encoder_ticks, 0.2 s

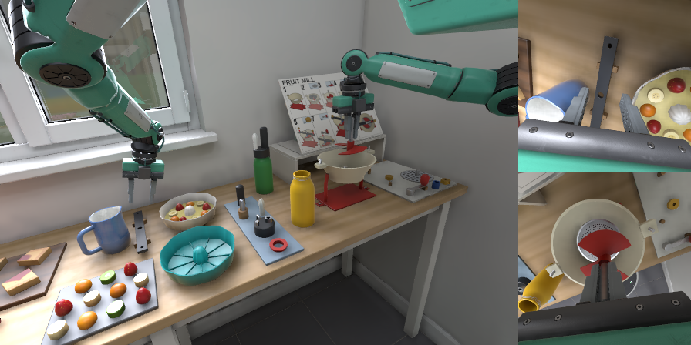R joints 32 20 -47 100 38 -107 56, 526 -106 224, 0 -1 -100, -9 -100 1, 11. L joints 56 46 -87 53 -114 65 -152, 621 563 101, -6 30 -95, 20 -93 -30, 46. Torso joints 900. Base. Camera -135 365 440, 90 -22 -39, -27 -96 -8
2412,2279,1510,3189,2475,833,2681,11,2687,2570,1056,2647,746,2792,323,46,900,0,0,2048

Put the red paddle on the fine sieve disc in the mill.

2417,2269,1501,3170,2472,849,2682,0,2687,2572,1056,2650,745,2793,325,46,900,0,0,2048
